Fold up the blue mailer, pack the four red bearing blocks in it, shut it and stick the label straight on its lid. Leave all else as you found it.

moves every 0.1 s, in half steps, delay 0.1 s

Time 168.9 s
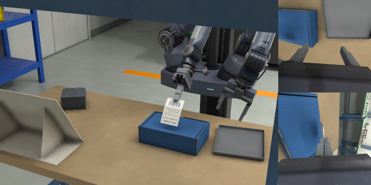C523 R535666624465564432471423442000e587576713 L584669597466594502583531453086e637570652

R501556508e540558476
R504564517e556574482
R511556525e558572496
R510552526e551572501
R508552522e546572501
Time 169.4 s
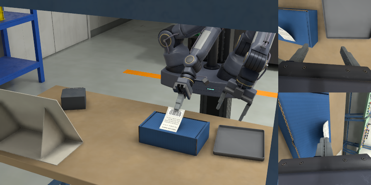C523 R537681628465564432471423442000e600594710 L584669597466594502583531453086e637570652

R504542514e531558497
R501532508e521544497
R501522506e513534497
R502516504e508522499
R500516503e502512494
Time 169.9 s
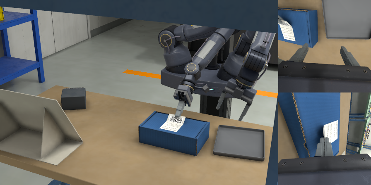C523 R537688629465563431471422444001e606605710 L584669597466594502583531453086e637570652

Re496502492
R498510499504500498500
hold
R500508500504500498512
R500504500
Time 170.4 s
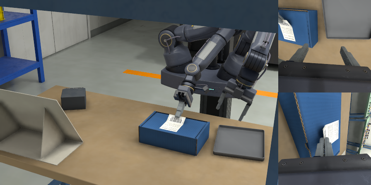C523 R537689629465563431471422444001e607606710 L584669597466594502583531453086e637570651

R500496500e493486496
R499492502
hold
hold
hold
